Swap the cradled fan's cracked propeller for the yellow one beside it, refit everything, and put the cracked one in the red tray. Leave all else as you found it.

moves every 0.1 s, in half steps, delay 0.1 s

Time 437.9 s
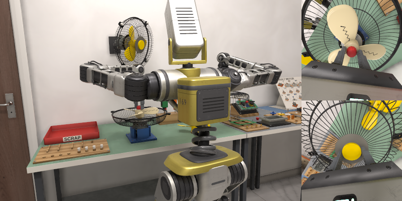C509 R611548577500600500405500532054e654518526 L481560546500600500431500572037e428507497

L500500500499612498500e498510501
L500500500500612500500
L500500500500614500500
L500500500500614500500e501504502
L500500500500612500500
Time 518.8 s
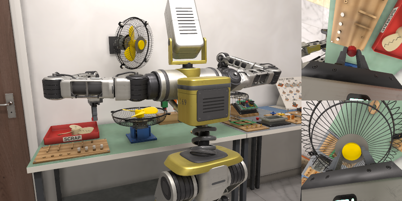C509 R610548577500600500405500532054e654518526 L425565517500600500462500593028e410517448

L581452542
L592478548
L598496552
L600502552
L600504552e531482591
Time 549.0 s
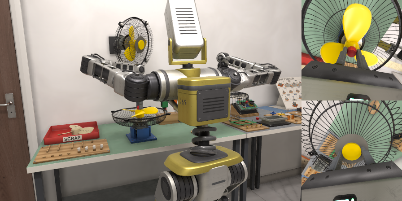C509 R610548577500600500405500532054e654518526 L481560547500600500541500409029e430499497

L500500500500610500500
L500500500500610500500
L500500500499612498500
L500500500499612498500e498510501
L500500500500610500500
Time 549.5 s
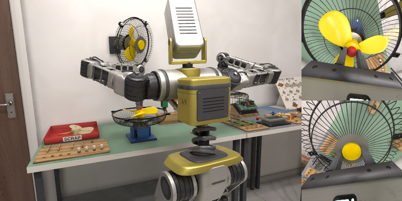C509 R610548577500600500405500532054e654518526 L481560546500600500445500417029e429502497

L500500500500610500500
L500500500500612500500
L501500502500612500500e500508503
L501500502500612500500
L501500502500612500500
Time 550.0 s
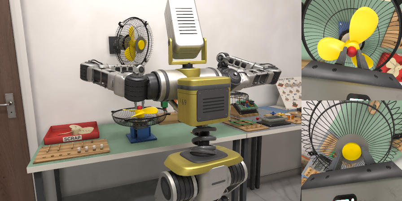C509 R610548577500600500405500532054e654518526 L481560546500600500400500493029e429505497

L503500500499612498500
L503500500499610498500e500510503
L503500500500610500500
L503500500499612498500
L503500500499612498500e501504502
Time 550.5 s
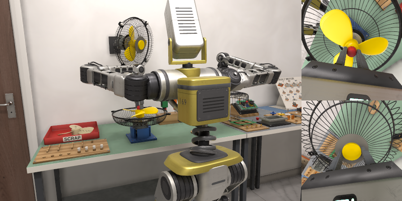C509 R610548577500600500405500532054e654518526 L481560546499600500441499581029e428508498

L502500499499612498500
L503500497499612498500
L502498499499612498500
L503498497499612498500e498508501
L503498497500612500500
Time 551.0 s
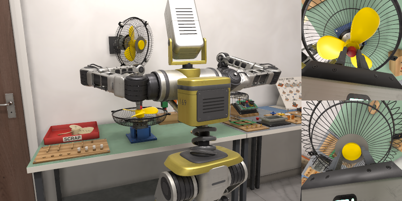C509 R610548577500600500405500532054e654519526 L481560547500600501538500592029e428511498

L502498499500612500500
L502498499499604498500
L502498499500566500500e500502500
L502498499500526500500
hold
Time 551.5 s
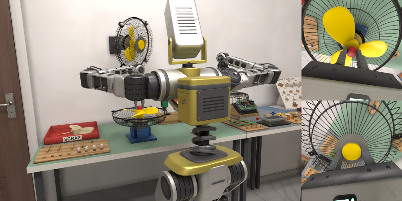C509 R610548577500600500405500532054e654518526 L481560547500600500596500530029e428513499

hold
L502498499500504500511
hold
hold
hold
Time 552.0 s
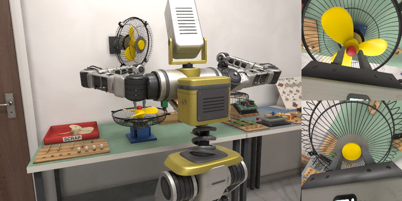C509 R610548577500600500405500532054e654518526 L481560546500600500596500526040e428513499

R496498498 L500498500
R481496495 L499482498
R460494489 L492466494500498500500
R432490484 L463470474500494500500
R410488479 L432484453500492500496
R399484475 L414496441500490500500e445502415
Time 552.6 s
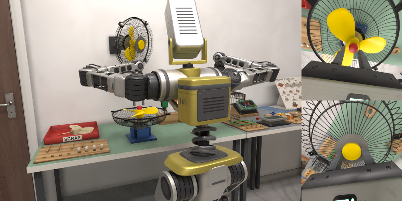C509 R602547575500600500405500532054e652514529 L478555544500600500596500528040e426511496

R397486474 L413500440500490500500e450504409
R400486474e451434538 L415500438500490500500e456506407
R399486475e444432539 L415500438497492500496
R400484477e434436539 L415500438497492500500
R397486476e427440537 L415500438500490500500
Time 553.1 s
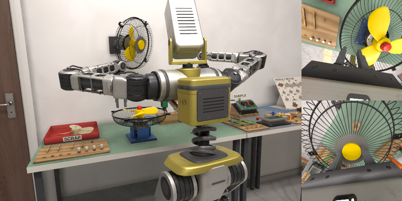C509 R572543568501600500405501532054e637494542 L453554526500600500593499537032e412513466

R397486476e422444534 L415506438500490500500
R399486475e416450531 L416514440500490500500
R400488477e414456528 L421532443498492501500
R398488478e408460524 L427548449498492501497
R398490478e404466520 L432564453500492500497
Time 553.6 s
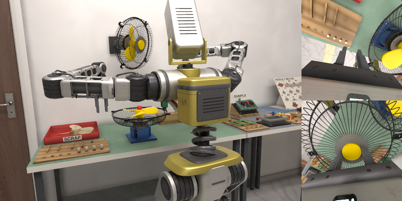C509 R548541562501600500405501532054e619483549 L434558512500600500590499544032e410517445

R397492476e402472514 L437572456500492500500
R397492476e403478508 L441576458500494500500
R398494478e402484504 L443576459500494500500
R400496477e401490499 L444574458501492502500
R400498477501502502500e401496494 L448570463501494502500
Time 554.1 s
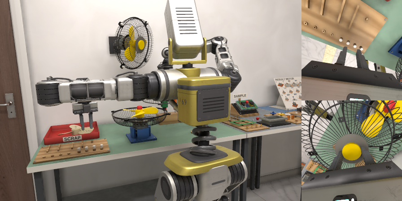C509 R521539556501600500405501532054e592476552 L417577500501600500587499550029e413521428

R399498475e402502488 L464552473
R397498476e401506484 L481536487498498501500
R400498477e401510478 L493528495
R404498478e406516474 L500528500
R422500482e425516476 L500518500
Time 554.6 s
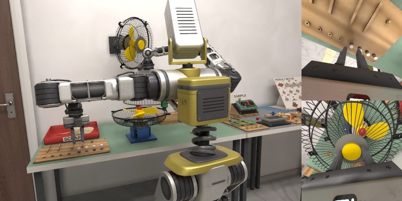C509 R491539549500600500405500533054e560478547 L409591494500600500585500553029e415522424

R446498488e448512481
R473498496e474506491
R492498499
hold
hold
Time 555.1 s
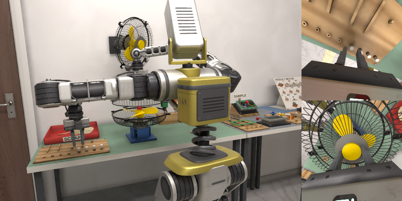C509 R481539546500600500405500533054e553480545 L409592494500600500585500553029e415522424

hold
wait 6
R503514500 L500512500500500500497
R503530500 L500524500
R503544500 L500530500500500500496
R503546500 L502526499
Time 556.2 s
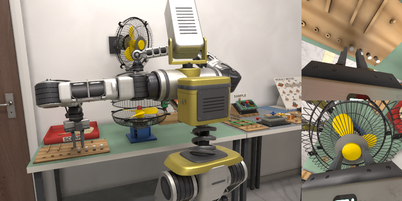C509 R481542546500600500405500533054e553481546 L409595494500600500585500553026e415522425

R502546499 L502516499
R500540500 L500506500
R500532500500500497500
R500522500
R499520498
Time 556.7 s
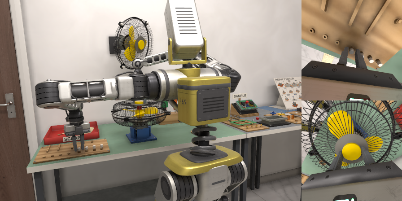C509 R482553547501600500405500533054e552485548 L409598494500600500585500553022e414522426

R502524499
R502526499
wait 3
L498500501
L497500503
hold
L497500503
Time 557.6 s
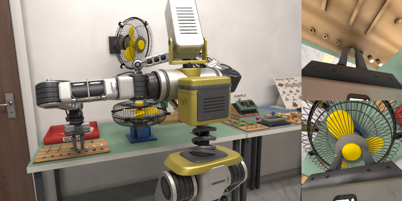C509 R482554547500600501406500533054e552485548 L409598494500600500585500553022e414522426

hold
hold
hold
L498500501500500500478
hold
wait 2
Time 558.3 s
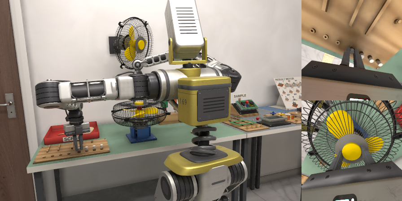C509 R482554547500600501406500533054e552485548 L409598494500600500585500553012e414522426

L498494501
L498480501
L500454503
L500428503
L506414516499496498500
L517416543499488498500
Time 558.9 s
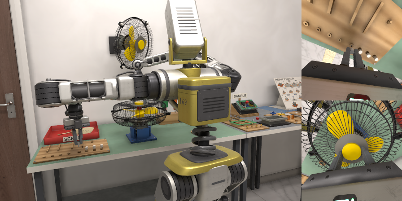C509 R482554547500600501406500533054e552485548 L409589494500600500585500553012e415522424

L531430568500480500500
L538448586500474500500
L542458595500472500500
L542462598500472500500
L542462598500472500500e496484602
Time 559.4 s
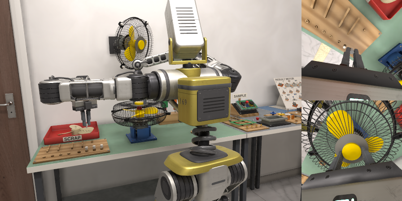C509 R482554547500600501406500533054e552485548 L418570514500600500572500569012e410520446

Re496504498 L544462596500472500500e502478602
L544462596500474500500e511478600
L542464595500474500500
L542462598500472500500
L542462598500472500500
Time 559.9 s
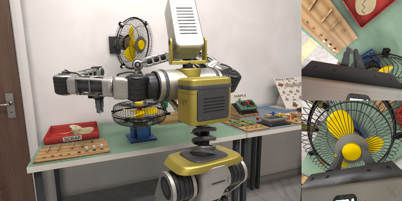C509 R482554547500600501406500533054e552485548 L429560537500600500555500584012e412516468

L542464595501472502500
L544472591501474502500
L538490570503480500500
L521520535502490499500
L506530508e500506500
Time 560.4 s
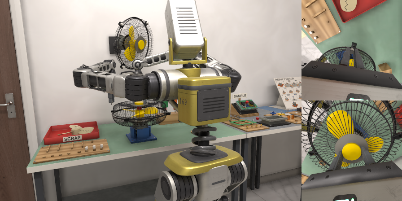C509 R482554547500600501406500533054e552485548 L440552560500600500533500594012e423511492

L502520499
hold
hold
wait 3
L497504503
hold
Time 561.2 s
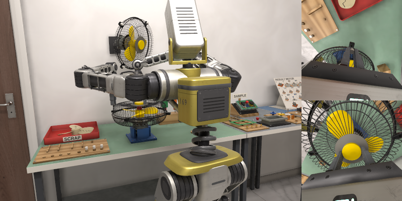C509 R482554547500600501406500533054e552485548 L442556561500600500532500595012e423512492

hold
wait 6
L498514501
L497524500
L497526500
L498520501
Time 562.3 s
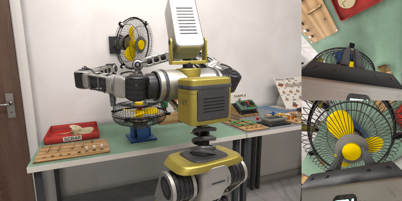C509 R482554547500600501406500533054e552485548 L441559561500600500532500595012e423514492

L498518501
L498518501
L498520501
L498524501
L498522501
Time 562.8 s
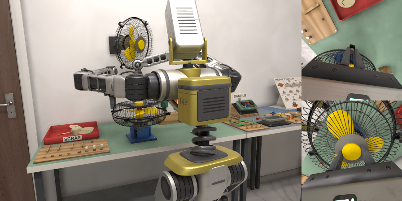C509 R482554547500600501406500533054e552485548 L441562561500600501532499595012e423515492

R502528499
hold
hold
L498526501
L498534501
R502528499499500498500 L498540501
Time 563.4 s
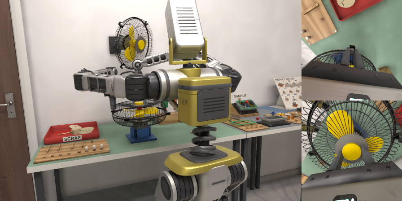C509 R482554547500600501406500533054e552485548 L441563561500600501532499595012e423516492

L498546501
hold
L500534500497500500500
L500524500
L500514500
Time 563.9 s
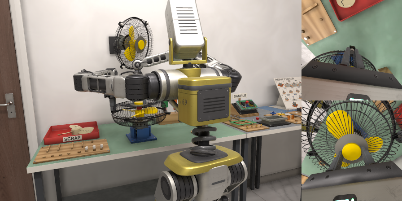C509 R481554547500600501406499533054e552485548 L441564561499600502532499595012e422517492

L501502502
L501494502
L500494503
L500494503
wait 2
L498494501500500500514
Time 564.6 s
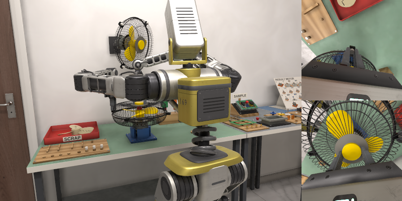C509 R482554547499600501405499533054e552485548 L441564561499600500532500595012e423516492

hold
L498500501499500498500
hold
L497494503
L493474504
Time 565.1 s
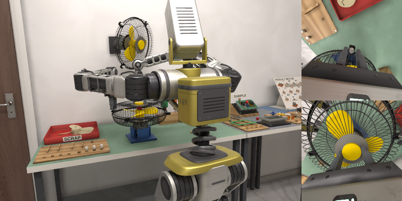C509 R482554547500600501406499533054e552485548 L441563561500600500532500595026e423516492

L483470486500494500500
L473486452500482500500e471492449
L464510423500472500500e459500425
L463528409499468498500e457512411
L465538404499466498500e462518404
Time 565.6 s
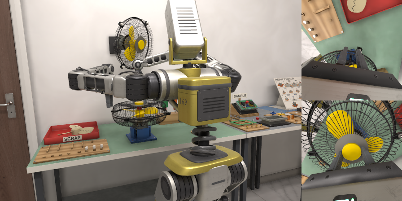C509 R482554547500600501406499533054e552485548 L435559549499600501518499598026e416515478

L463540403499464498500
L463540403499466498503
L463540403497466500500
L463540403497466500500
L463538403500466500500
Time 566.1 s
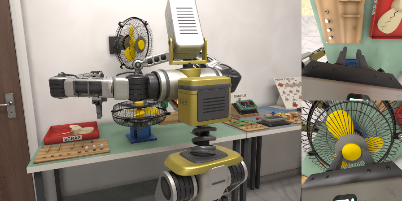C509 R482554547500600501406499533054e552485548 L427568525500600501489499599029e410519456

L462538404500466500500
L463540406499466498500
L470552421499472498500
L479570447498482501500
L488576473497490500500
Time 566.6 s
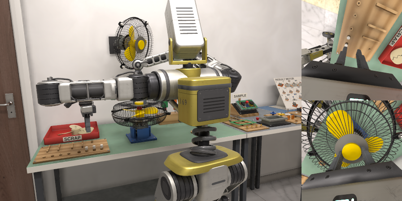C509 R482554547500600501406499533054e552485548 L418579500500600501460499592029e413521429

L495562491
L497540500
hold
hold
L498502501
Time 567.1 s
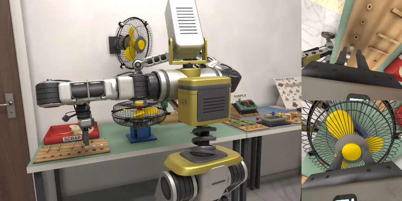C509 R482554547500600501406499533054e552485548 L417592497500600500456500590029e414522427

hold
L498502501500500500500
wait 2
L500514503500500500497
L500526503500500500493
L498532501
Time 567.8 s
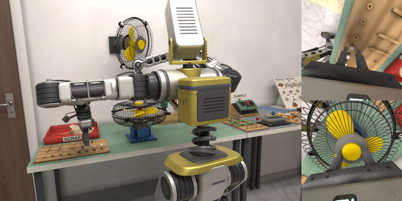C509 R482554547500600501406499533054e552485548 L417594497500600500456500590022e414522427

L498530501
L498520501
hold
hold
L498500501500500500478
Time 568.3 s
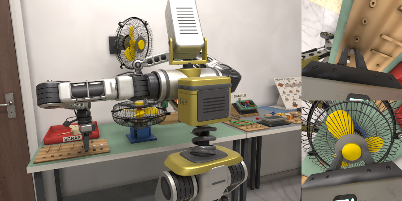C509 R482554547500600501406499533054e552485548 L417598497499600500456500590022e413523428

hold
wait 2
L498500501
L498488501
L498470501
L498444501
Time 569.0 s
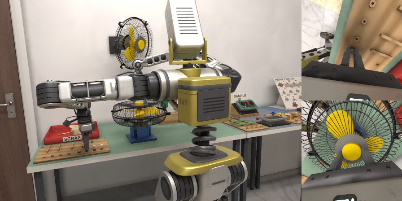C509 R482554547500600501406499533054e552485548 L417597497499600500456499590012e414523428

L503424503500498500500
L522414508499490498500
L545416510499478498500
L564430512499470498500
L577446514499466498500
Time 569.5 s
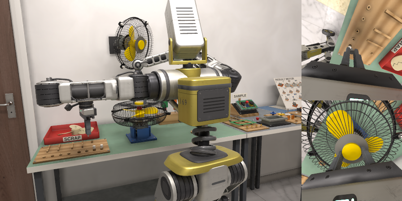C509 R482554547500600501406499533054e552485548 L422577498499600500449499586012e414521426

L581454516499462498500
Re494510502 L581454516499462498500e487488550
L581454516500462500500e489480559
L581454516500462500500
L581456516499462498500
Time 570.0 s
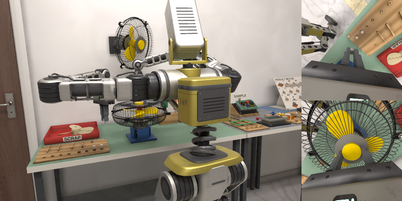C509 R482554547500600501406499533054e552485548 L446562501499600500421499562012e411517442

L579456517499462498500
L579462517499462498500
L572474518499466498500
L547502516500478497500
L517526512
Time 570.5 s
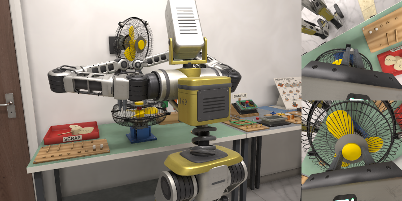C509 R482554547500600501406499533054e552485548 L466553505499600500406499534012e412511462

L499526506
L497510503500500500500
hold
hold
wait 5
L497514503
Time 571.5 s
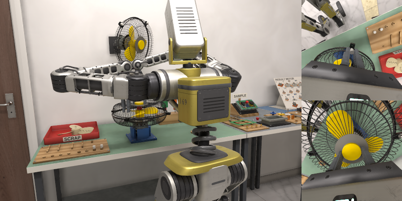C509 R482554547500600501406499533054e552485548 L467556506500600500405500532012e411513462

L495524504
L497524503
L497518503
L498516501
L498518501
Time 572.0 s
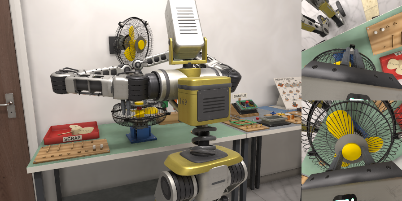C509 R482554547500600501406499533054e552485548 L467561506500600500405500532012e411515462

L498518501
L498520501
L498516501
hold
R501526502 L500512503
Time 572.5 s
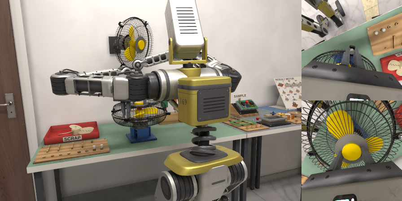C509 R482554546500600501406499533054e552484548 L467563506499600500405499532012e411516462

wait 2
L500516503
L500522503
L500526503e500500497
L500524503e499500496
L498524504e500506500
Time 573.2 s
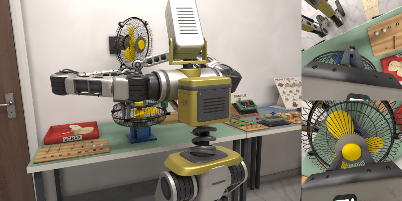C509 R481554546499600501405499532054e552485547 L467565506499600500405499532012e411515461

hold
L498514507
L498504507
L499496506
L498490504
